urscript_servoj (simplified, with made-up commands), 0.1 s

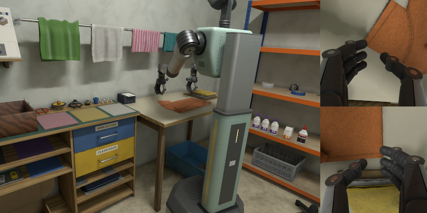R joints 50 5 7 44 -20 -93 -6, 715 -293 847, 0 1 -100, 95 30 1, 23, tips 0 -21 145, 23 20 147, 0 20 146, -23 20 147. L joints 49 -12 -11 42 3 -93 31, 697 61 845, -1 1 -100, -95 -31 0, 23, tips 0 21 144, 23 -20 146, 0 -20 146, -23 -20 146. Torso joints 776. Base. Camera -973 927 1286, 85 -44 -29, -45 -89 6
right: servoj([0.8665, 0.0900, 0.1190, 0.7649, -0.3512, -1.6306, -0.1001])
right: rq_move(208)
right: set_thumb([0.000, -0.021, 0.145])
right: set_index([0.023, 0.020, 0.147])
right: set_middle([0.000, 0.020, 0.146])
right: set_ring([-0.023, 0.020, 0.147])
left: servoj([0.8617, -0.2118, -0.1900, 0.7403, 0.0502, -1.6234, 0.5459])
left: rq_move(208)
left: set_thumb([0.000, 0.021, 0.144])
left: set_index([0.023, -0.020, 0.146])
left: set_middle([0.000, -0.020, 0.146])
left: set_ring([-0.023, -0.020, 0.146])
set_torso([0.776])
set_base([0.000, 0.000, 0.0000])

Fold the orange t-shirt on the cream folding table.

right: servoj([0.8631, 0.0888, 0.1235, 0.7781, -0.3629, -1.6395, -0.0897])
right: rq_move(207)
right: set_thumb([0.000, -0.022, 0.145])
left: servoj([0.8594, -0.2124, -0.1929, 0.7492, 0.0670, -1.6311, 0.5307])
left: rq_move(207)
left: set_thumb([0.000, 0.021, 0.145])
set_torso([0.750])
set_base([0.000, 0.000, 0.0001])
